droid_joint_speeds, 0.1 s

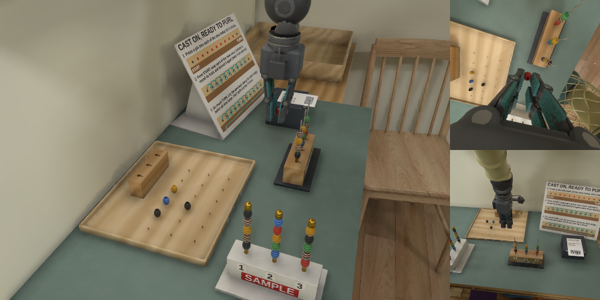R joints 153 8 4 114 -13 -40 -85, 673 -234 1018, 1 1 -100, -100 -9 -1, 15. Torso joints 602. Base. Camera 454 513 1443, 35 -75 -57, -91 -42 0

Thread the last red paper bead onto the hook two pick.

[0.19, 0.25, -0.28, 0.19, -0.20, 0.03, -0.18, 0.92, 0.000, 0.000, 0.000, 0.00]
